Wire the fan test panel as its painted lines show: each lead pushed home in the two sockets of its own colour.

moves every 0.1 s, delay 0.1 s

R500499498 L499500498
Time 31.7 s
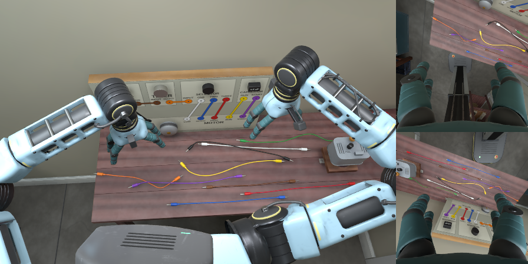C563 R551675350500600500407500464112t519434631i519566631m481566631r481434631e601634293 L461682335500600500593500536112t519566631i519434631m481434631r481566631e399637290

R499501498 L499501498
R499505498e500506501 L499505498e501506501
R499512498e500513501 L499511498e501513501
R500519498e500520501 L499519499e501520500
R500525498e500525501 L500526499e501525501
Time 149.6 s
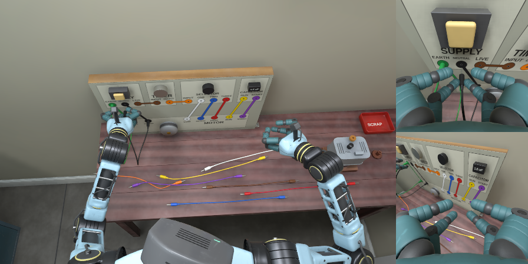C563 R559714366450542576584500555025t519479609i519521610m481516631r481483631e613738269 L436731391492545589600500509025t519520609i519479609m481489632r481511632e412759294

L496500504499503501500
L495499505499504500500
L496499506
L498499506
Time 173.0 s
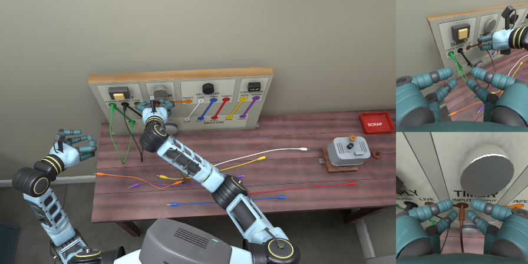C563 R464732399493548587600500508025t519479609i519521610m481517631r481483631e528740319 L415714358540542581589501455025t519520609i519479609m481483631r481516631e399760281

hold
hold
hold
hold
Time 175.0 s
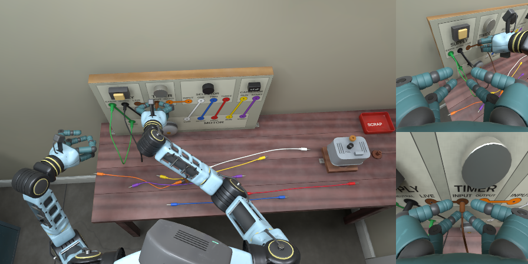C563 R464732398495547588600500505025t519479609i519521610m481509631r481492630e527741318 L415714358540542581589501455025t519520609i519479609m481483631r481516631e399760281

R500502513m500490496r500508496
Rm500487495r500511495
Rr500513494
R501503512r500513495
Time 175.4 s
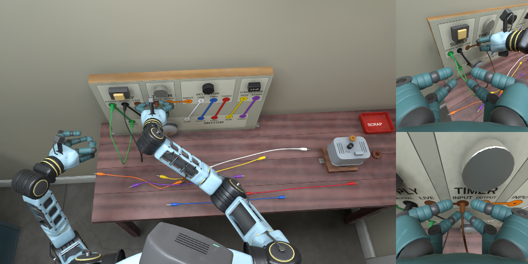C563 R464732399495548588600500505025t519479609i519521610m481509630r481492630e526739318 L415714357540542581589501455025t519520609i519479609m481483631r481516631e399759281

R501503511
R501502507
R501502502
R502502499
R502501496
R502501496
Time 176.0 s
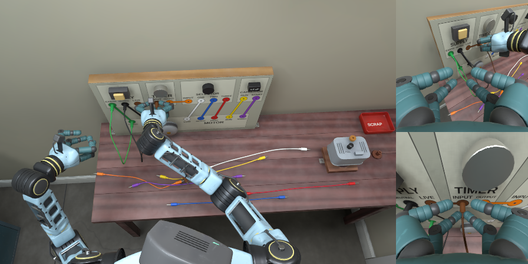C563 R464732399495548588600500506025t519479609i519521610m481510630r481492630e527740318 L415714358540542581589501455025t519520609i519479609m481483631r481516631e399759281

Rm500491497r500506498
Rm500487495r500509496
Rm500486494r500512494
Rm500485493r500515493
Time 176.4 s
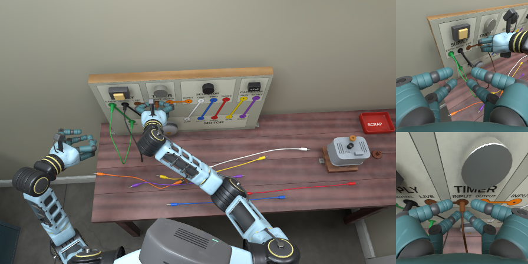C563 R464732398495547588600500505025t519479609i519521610m481509631r481491631e527741318 L415714358540542581589501455025t519520609i519479609m481483631r481516631e399760281

hold
Rm500499497r500501497
Rm500507499r500493499
hold
Rm500507499r500492499
Rm500505501r500495501
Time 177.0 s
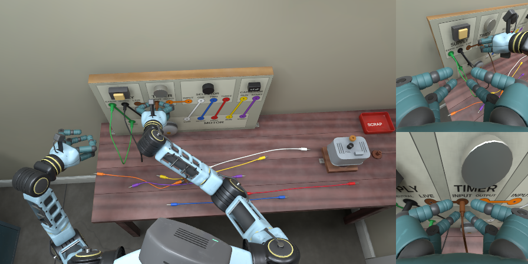C563 R464733398495547588600500505025t519479609i519521610m481513630r481487630e527741318 L415714358540542581589501455025t519520609i519479609m481483631r481516631e399760281

Rm500502501
Rr500500502
hold
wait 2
R505489488e504500502
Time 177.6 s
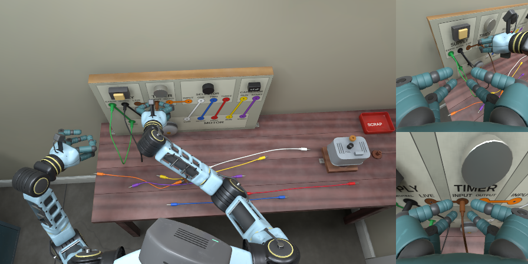C563 R464733398495547588600500505025t519479609i519521610m481517631r481483631e527741317 L415714358540542581589501455025t519520609i519479609m481483631r481516631e399760281

R511478478500498500500
R524470472500495500500
R538468472500493500500
R550471476500490500500
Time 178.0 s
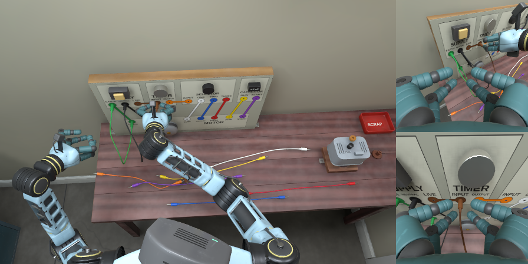C563 R466728393493547588600500508025t519479609i519521610m481517631r481483631e529742318 L414714358540542581589501455025t519520609i519479609m481483631r481516631e399760281

R558475481500489500500e544515502
R563480486501488499500e550514500
R566484489501488499500e552514496
R567487490501487499500e552514492
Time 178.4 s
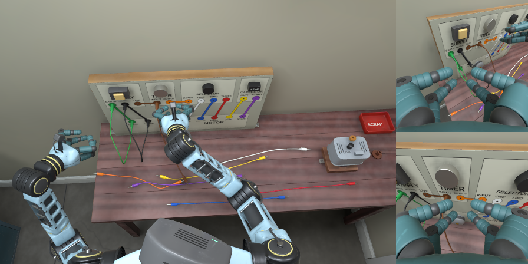C563 R482719386483547587598501519025t519479609i519521610m481517631r481483631e542747318 L415714358540542581589501455025t519520609i519479609m481483631r481516631e399760281

R568489491501487500500e551513488
R568491491501488500500e550512485
R569492491501488500500 L501499499500500500500
R568493490501488500500
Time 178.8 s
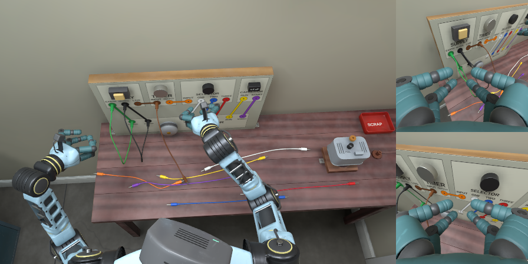C563 R503716384470546584594500533025t519479609i519521610m481517631r481483631e559752315 L415714358541542581589501455025t519520609i519479609m481483631r481516631e399760281

R568494489501489500500
R568496487501489500500
R568497485501490500500
R567497483502491500500
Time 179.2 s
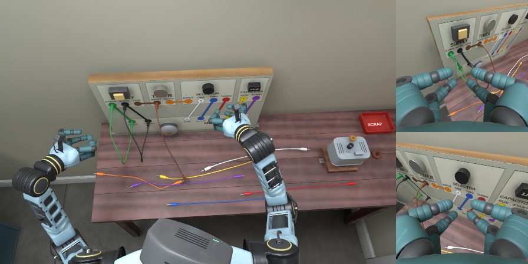C563 R524714381460545580589501545025t519479609i519521610m481517631r481483631e572755308 L415714358541542581589500455025t519520609i519479609m481483631r481516631e399760281

R566498481502492500500
R564499476502493500500
R561500473
R549500472501498500500
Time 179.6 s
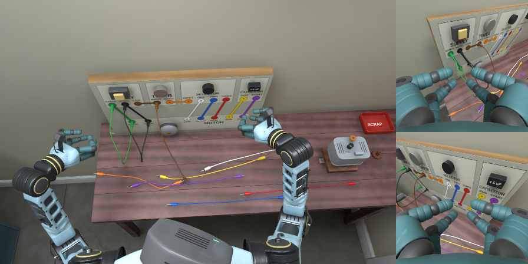C563 R545714375452543576584500554025t519479609i519521610m481517631r481483631e581757299 L415714358541542581589500455025t519520609i519479609m481483631r481516631e399760281

R536501475501500500500
R521501482
R511500489
R505500494
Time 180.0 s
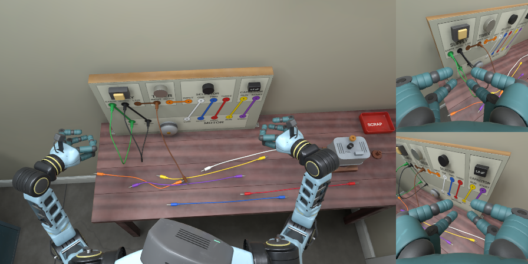C563 R558714367450542576584500555025t519479609i519521610m481517631r481483631e584759292 L415714358541542581589501455025t519520609i519479609m481483631r481516631e399760281

hold
hold
hold
hold
